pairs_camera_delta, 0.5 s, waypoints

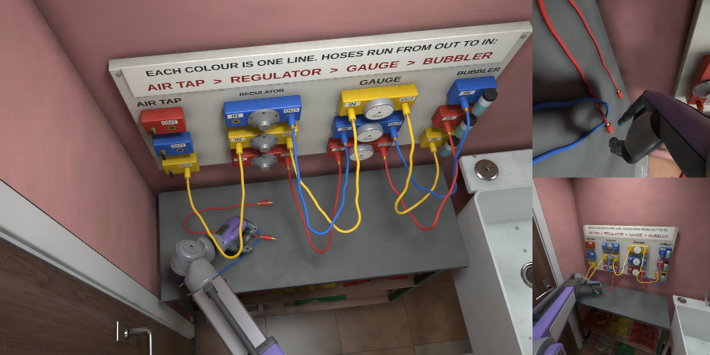R -41 168 1261, 66 40 64, 19 -91 38, 9, tips 15 28 122, 15 67 123, 6 36 87, -8 31 78, -18 32 71. Base. Camera 1277, 0 -40 -92

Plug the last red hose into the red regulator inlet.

position x=+6 y=-10 z=+9 rotation rx=-1.0 ry=+2.1 rz=-3.2 grip=+1 thumb thumb_x=+0 thumb_y=+0 thumb_z=+0 index index_x=+0 index_y=+0 index_z=+0 middle middle_x=+0 middle_y=+0 middle_z=+0 ring ring_x=+0 ring_y=+0 ring_z=+0 little little_x=+1 little_y=+1 little_z=+0 | base forward=+0 left=+0 turn_left=+0.0
